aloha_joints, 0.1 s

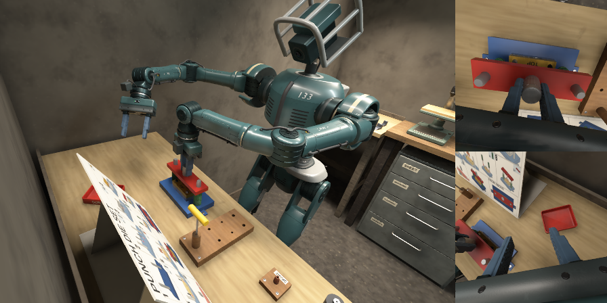R joints 90 60 -84 89 -76 59 -23, 580 -256 211, 41 48 -78, 76 -65 0, 58. L joints 85 -6 -86 67 -97 91 -113, 469 -102 119, 2 0 -100, 9 100 0, 27. Torso joints 428. Base. Camera 832 463 594, -60 -62 -50, -76 64 11
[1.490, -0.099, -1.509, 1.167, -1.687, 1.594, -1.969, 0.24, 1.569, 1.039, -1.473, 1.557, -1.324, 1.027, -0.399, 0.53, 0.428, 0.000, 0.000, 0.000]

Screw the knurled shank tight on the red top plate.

[1.490, -0.097, -1.509, 1.167, -1.682, 1.593, -2.020, 0.00, 1.569, 1.039, -1.473, 1.558, -1.325, 1.027, -0.398, 0.53, 0.428, 0.000, 0.000, 0.000]
